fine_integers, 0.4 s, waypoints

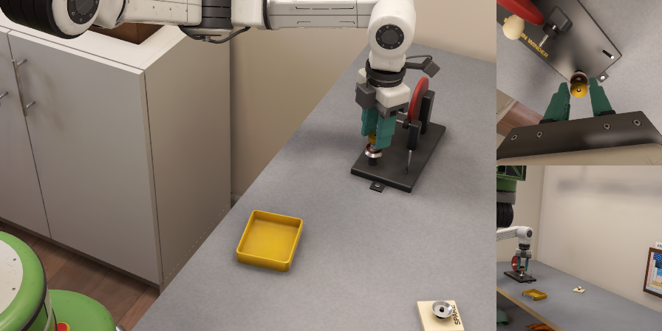R 737 347 82, 0 0 -100, 76 -65 0, 35. Base. Camera 945 -782 914, -29 72 -63, 92 38 1
73697,34659,8209,-28505,-13150,17,3467,0,0,0

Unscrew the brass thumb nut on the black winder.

73697,34659,8209,-29589,-10486,17,3467,0,0,8
